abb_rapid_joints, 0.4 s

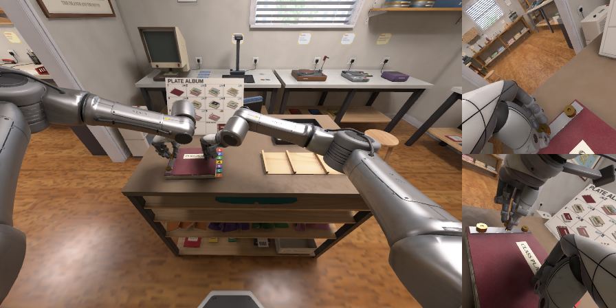R joints 72 31 -64 86 -118 51 -146, 635 108 43, 0 19 -98, 76 63 12, 0, tips 22 48 87, 18 55 135, 7 47 80, -11 44 72. L joints 94 54 -100 112 80 -99 158, 630 261 66, 0 0 -100, -14 -99 0, 12, tips 16 -34 134, 26 -64 136, 7 -62 135, -11 -46 60. Torso joints 690. Base. Head 0 42. Camera 138 1 515, 74 0 -67, 0 -100 0
T_ROB_R: MoveAbsJ [72.3,31.2,-64.2,86.4,-118.4,51.2,-145.7], vmax, fine, tool0;
T_ROB_R: g_MoveTo 0.0;
T_ROB_R: Set_thumb [22.5,47.8,86.8];
T_ROB_R: Set_index [18.1,54.7,135.3];
T_ROB_R: Set_middle [6.8,47.0,80.5];
T_ROB_R: Set_ring [-10.7,43.6,71.6];
T_ROB_L: MoveAbsJ [93.7,53.9,-100.3,111.8,79.9,-98.9,157.8], vmax, fine, tool0;
T_ROB_L: g_MoveTo 12.1;
T_ROB_L: Set_thumb [15.9,-34.5,134.5];
T_ROB_L: Set_index [25.7,-63.7,135.7];
T_ROB_L: Set_middle [6.9,-61.8,135.1];
T_ROB_L: Set_ring [-10.7,-46.3,60.1];
Set_torso [689.8];
Set_base [0.0,0.0,0.0];
Set_head [0.0,41.9];

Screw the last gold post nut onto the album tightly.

T_ROB_R: MoveAbsJ [72.0,30.9,-64.6,85.8,-118.3,51.1,-146.1], vmax, fine, tool0;
T_ROB_R: Set_thumb [22.1,47.5,87.4];
T_ROB_R: Set_index [16.1,62.3,136.2];
T_ROB_R: Set_middle [6.3,46.8,79.8];
T_ROB_R: Set_ring [-10.7,43.5,71.6];
T_ROB_L: MoveAbsJ [92.9,53.7,-100.6,111.4,79.1,-98.4,157.8], vmax, fine, tool0;
T_ROB_L: g_MoveTo 0.0;
T_ROB_L: Set_thumb [16.9,-45.9,131.4];
T_ROB_L: Set_index [24.2,-56.0,133.0];
T_ROB_L: Set_middle [6.5,-58.5,134.0];
T_ROB_L: Set_ring [-10.7,-46.1,60.3];
Set_head [0.2,42.0];
